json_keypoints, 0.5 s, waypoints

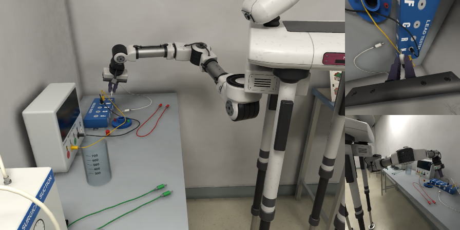R 867 -197 147, 39 -26 -88, 83 52 21, 12. Base. Camera 254 1060 688, 21 -87 -45, -97 -23 -2
{"arm": {"points": [820.7, -165.8, 253.0, 854.3, -205.1, 143.5, 880.4, -188.7, 150.2]}, "base": [0.0, 0.0, 0.000]}

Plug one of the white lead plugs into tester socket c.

{"arm": {"points": [818.9, -134.7, 238.7, 903.1, -165.5, 158.3, 910.4, -146.6, 161.3]}}
